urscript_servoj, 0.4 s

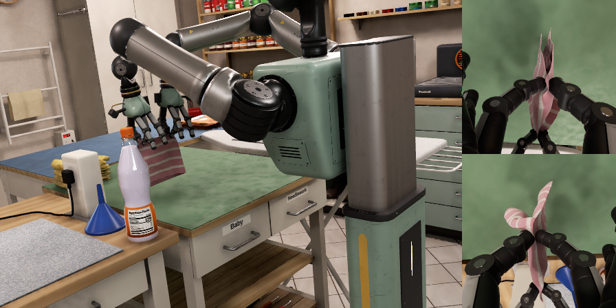R joints 128 -2 -131 66 -56 53 -17, 630 7 1047, 1 12 -99, -100 0 -1, 0, tips 0 -14 146, 23 80 144, 0 3 148, -23 80 144. L joints 124 15 -122 71 -74 42 -37, 629 121 1045, -1 -12 -99, 100 0 -1, 0, tips 0 19 144, 23 -78 145, 0 1 145, -23 -77 145. Torso joints 664. Base. Camera -626 1034 1347, 67 -70 -24, -73 -67 -10
servoj([2.2268, -0.0379, -2.2898, 1.1531, -0.9785, 0.9196, -0.2906]) # right
rq_move(255) # right
set_thumb([0.000, -0.014, 0.146]) # right
set_index([0.023, 0.080, 0.144]) # right
set_middle([0.000, 0.003, 0.148]) # right
set_ring([-0.023, 0.080, 0.144]) # right
servoj([2.1620, 0.2633, -2.1281, 1.2375, -1.2986, 0.7321, -0.6374]) # left
rq_move(255) # left
set_thumb([0.000, 0.019, 0.144]) # left
set_index([0.023, -0.078, 0.145]) # left
set_middle([0.000, 0.001, 0.145]) # left
set_ring([-0.023, -0.077, 0.145]) # left
set_torso([0.664])
set_base([0.000, 0.000, 0.0000])

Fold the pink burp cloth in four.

servoj([2.2265, -0.0326, -2.2893, 1.1588, -0.9782, 0.9153, -0.2911]) # right
set_thumb([0.000, -0.005, 0.143]) # right
set_middle([0.000, -0.009, 0.142]) # right
set_thumb([0.000, 0.008, 0.140]) # left
set_middle([0.000, 0.017, 0.136]) # left
set_ring([-0.023, -0.078, 0.145]) # left
